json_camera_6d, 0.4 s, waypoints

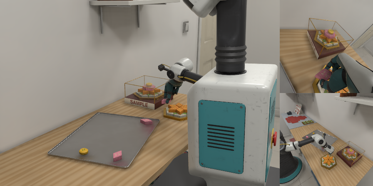R 138 36 1550, -21 96 20, -12 -23 97, 16, tips 15 26 125, 15 69 126, 6 44 67, -9 41 59, -21 40 54. Base. Camera 610, -2 -95 -32
{"arm": {"position": [0.138, 0.036, 1.550], "rotation": [-0.970, -0.183, -0.162, -0.118, -0.229, 0.966], "gripper": 0.016, "thumb": [0.015, 0.026, 0.125], "index": [0.015, 0.069, 0.126], "middle": [0.006, 0.044, 0.067], "ring": [-0.009, 0.041, 0.059], "little": [-0.021, 0.040, 0.054]}, "base": [0.000, 0.000, 0.000]}

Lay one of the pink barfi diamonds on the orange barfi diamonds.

{"arm": {"position": [0.181, 0.027, 1.568], "rotation": [-0.907, -0.126, -0.401, -0.358, -0.271, 0.894], "gripper": 0.001, "thumb": [0.016, 0.032, 0.123], "index": [0.016, 0.062, 0.124], "middle": [0.006, 0.044, 0.067], "ring": [-0.010, 0.041, 0.060], "little": [-0.021, 0.040, 0.054]}, "base": [0.000, 0.000, 0.000]}
